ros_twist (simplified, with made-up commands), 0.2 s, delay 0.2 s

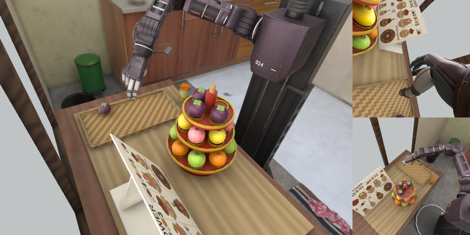R 586 -208 221, 11 -15 -98, 81 59 0, 58, tips 12 4 105, 20 75 105, 6 75 105, -9 33 55, -18 33 50. Base. Camera 903 325 659, -51 -53 -67, -75 66 6

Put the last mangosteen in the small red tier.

twist: {linear: {x: 0.055, y: -0.193, z: -0.123}, angular: {x: -0.16, y: -0.09, z: -0.42}}
gripper: {position: 0.058}
thumb: {thumb_x: 0.000, thumb_y: 0.000, thumb_z: 0.000}
index: {index_x: 0.000, index_y: 0.000, index_z: 0.000}
middle: {middle_x: 0.000, middle_y: 0.000, middle_z: 0.000}
ring: {ring_x: 0.000, ring_y: 0.000, ring_z: 0.000}
little: {little_x: 0.000, little_y: 0.000, little_z: 0.000}
cmd_vel: {linear: {x: 0.000, y: 0.000}, angular: {z: 0.00}}
